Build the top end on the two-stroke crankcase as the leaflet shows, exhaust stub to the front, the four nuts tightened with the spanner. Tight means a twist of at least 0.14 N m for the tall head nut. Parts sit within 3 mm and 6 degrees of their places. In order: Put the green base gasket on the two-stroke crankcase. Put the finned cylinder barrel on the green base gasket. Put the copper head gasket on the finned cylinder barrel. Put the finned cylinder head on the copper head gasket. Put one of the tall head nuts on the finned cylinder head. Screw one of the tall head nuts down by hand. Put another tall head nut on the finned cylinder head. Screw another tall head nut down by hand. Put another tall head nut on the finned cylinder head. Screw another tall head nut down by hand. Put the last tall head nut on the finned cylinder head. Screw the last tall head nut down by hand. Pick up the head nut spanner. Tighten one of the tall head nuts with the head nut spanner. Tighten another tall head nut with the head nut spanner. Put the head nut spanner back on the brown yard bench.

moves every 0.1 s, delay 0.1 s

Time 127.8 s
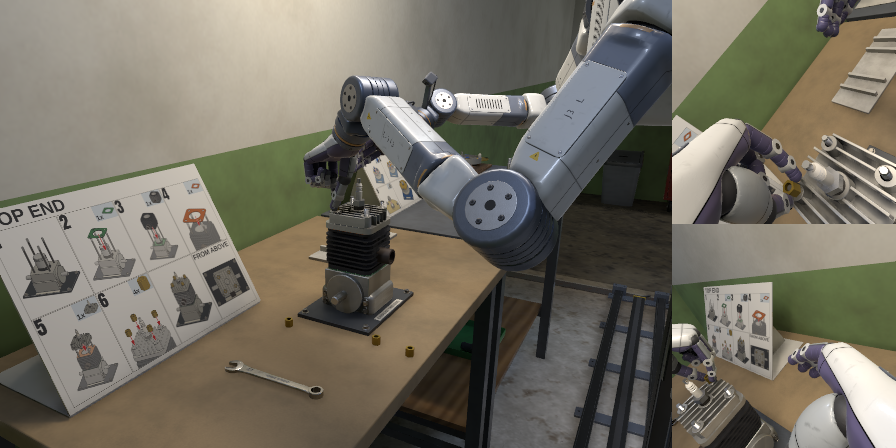C517 R528554538484557419402500519096t515480619i521614620m504615621r487615618l472612597e640531590 L502563492497600504556506417000t504463624i527444625m507455570r490459562l479460556e550545401

Lt506506500i495494500
Lt511506500i490494500
Lt511504500i490496500
Lt507499499i494502500
Lt503492498i498509499
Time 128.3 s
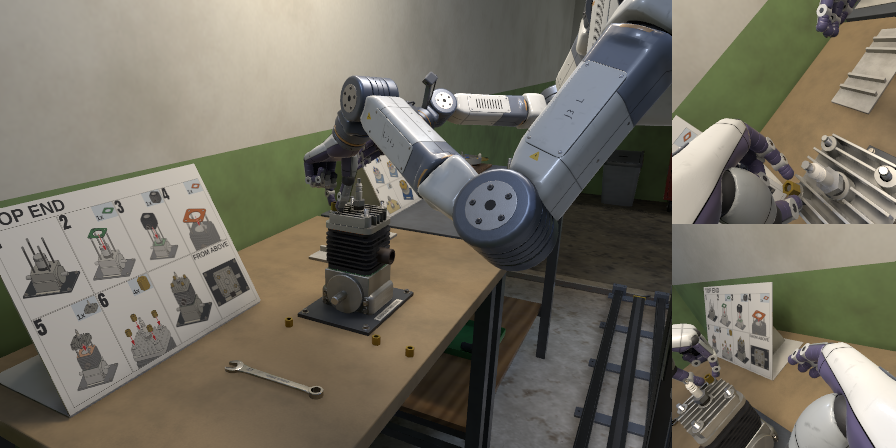C517 R528554538484557419402500519096t515480619i521614620m504615621r487615618l472612597e640531590 L502563492497600504556506417007t516468624i516437625m507455570r490459562l479460556e550545401

Lt501486497i501514497
Lt498487497i502513496
hold
L500501500t498488497i503512496
Lt499488497i503513496
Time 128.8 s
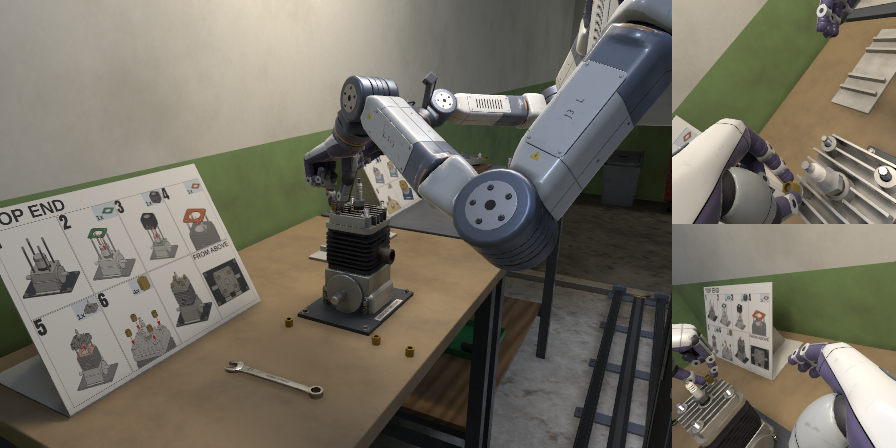C517 R528554538484557419402500519096t515480619i521614620m504615621r487615617l472612597e640531590 L502563493497600504556506417001t514465624i517442625m507455570r490459562l479460556e550545401

Lt499487497
Lt499486496i502513496
Li502513496
Lt501486497i502513496
Lt503486497
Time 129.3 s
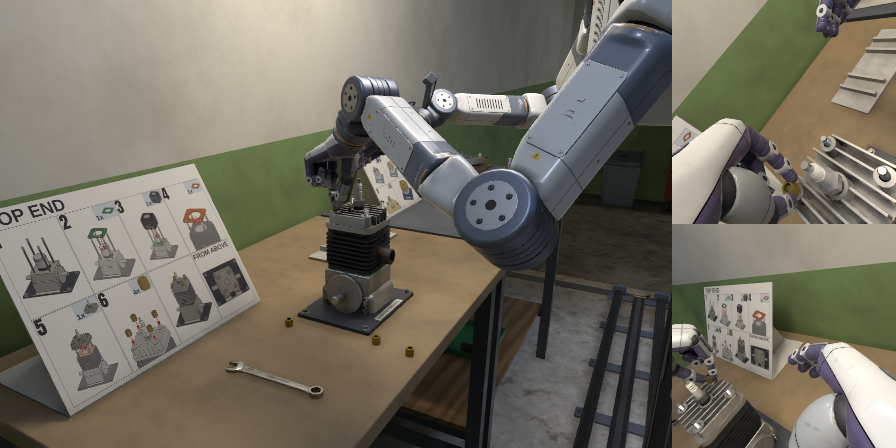C517 R528554538484557419402500519096t515480619i521614620m504615621r487615618l472612597e640531590 L502563492497600504556506417000t509463624i522444626m507455570r490459562l479460556e550545401

Lt498497500i503501500
Lt496499500i503499500
Lt495501500i504498500
Lt498502499i502497499
Lt503505500i497495500
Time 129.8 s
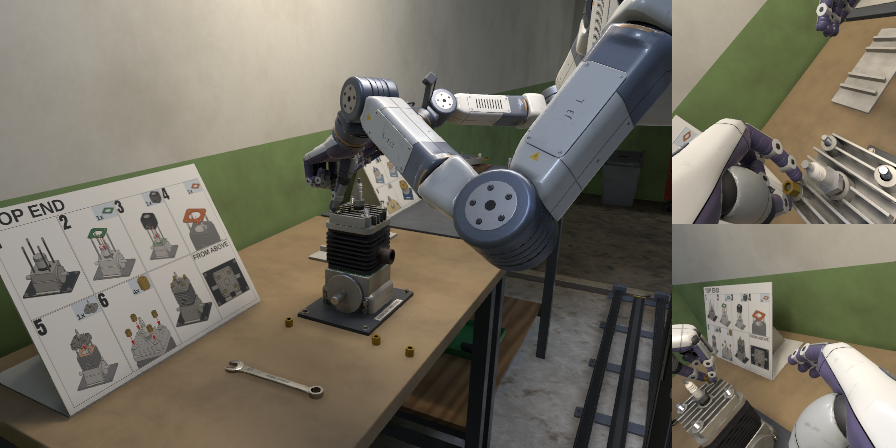C517 R528554538484557419402500519096t515480619i521614620m504615621r487615618l472612597e640531590 L502564492497600504556505417000t504463624i527443625m507455570r490459562l479460556e550545401

Lt510506500i492494500
Lt512505500i489495500
Lt509501499i492499499
Lt505495499i497506499
Lt502488498i501512498
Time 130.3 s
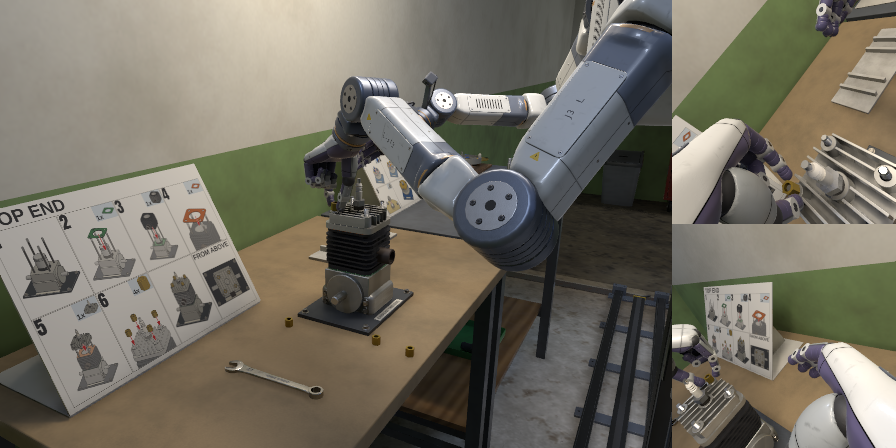C517 R528554538484557419402500519096t515480619i521614620m504615621r487615618l472612597e640531590 L502564492497600504556506417005t517467623i516439625m507455570r490459562l479460556e550545401

Lt501486497i502514497
Lt498488497
Lt497488496
Li503513496
Lt498487496
